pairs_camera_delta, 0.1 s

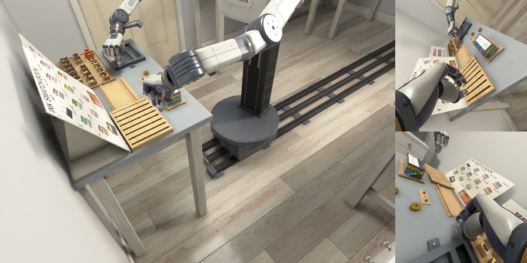R -349 -300 1170, 5 94 33, -11 33 -94, 0, tips 21 45 80, 17 48 125, 6 43 75, -10 40 66, -22 38 60. L -120 -85 823, -25 72 64, 54 66 -53, 13, tips 15 -33 125, 24 -60 125, 7 -61 126, -10 -40 66, -21 -39 60. Base. Camera 1467, -6 -69 -72

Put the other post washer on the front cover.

R: position x=-2 y=+1 z=+1 rotation rx=-0.3 ry=+2.3 rz=+2.9 thumb thumb_x=-1 thumb_y=+0 thumb_z=+0 index index_x=+0 index_y=+1 index_z=+0 middle middle_x=+0 middle_y=+0 middle_z=+0 ring ring_x=+0 ring_y=+0 ring_z=+0 little little_x=+0 little_y=+0 little_z=+0 | L: position x=+0 y=+0 z=+0 grip=+1 thumb thumb_x=+0 thumb_y=+0 thumb_z=+0 ring ring_x=+0 ring_y=+0 ring_z=+0 little little_x=+0 little_y=+0 little_z=+0 | base forward=+0 left=+0 turn_left=+0.0
